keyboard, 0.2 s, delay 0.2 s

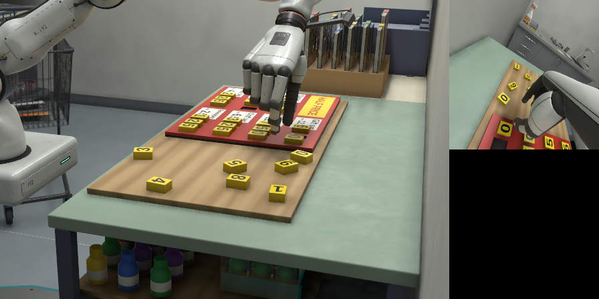R 126 377 1284, 0 100 -3, -44 -3 -90, 28, tips 21 32 177, 21 100 178, 9 62 106, -14 57 94, -30 55 85. Base. Camera 1319, 1 33 95, 100 -2 0

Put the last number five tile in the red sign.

> a30 f3 s36 e8
